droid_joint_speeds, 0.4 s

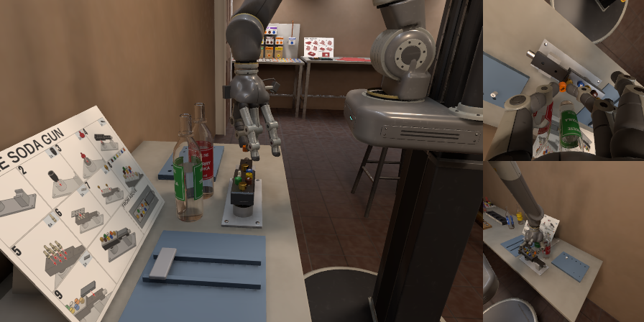R joints -5 16 4 134 -8 38 -131, 422 66 164, -4 3 -100, -63 78 5, 11, tips 0 -20 176, 30 95 176, 0 15 178, -30 95 176. Torso joints 761. Base. Camera 298 879 451, 15 -91 -39, -98 -17 2

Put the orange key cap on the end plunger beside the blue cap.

[-0.19, 0.23, 0.12, -0.16, -0.07, -0.09, 0.08, 1.00, 0.000, 0.000, 0.000, 0.000, 0.000, 0.000, 0.000, 0.000, 0.000, 0.000, 0.000, 0.000, 0.000, 0.000, 0.000, 0.000]
